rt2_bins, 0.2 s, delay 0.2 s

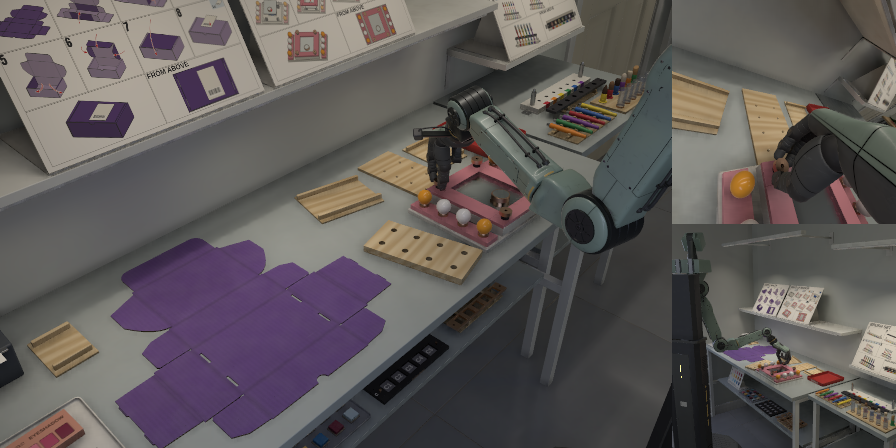R 387 -483 864, 0 0 -100, 16 -99 0, 16, tips 18 37 148, 31 72 149, 8 73 150, -14 51 67. Base. Camera 459 813 1623, 11 -82 -57, -99 -12 -2

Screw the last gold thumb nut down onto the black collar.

0 127 128 128 127 127 103 252 128 128 128 128 128 128 128 128 128 128 128 128 128 128 128
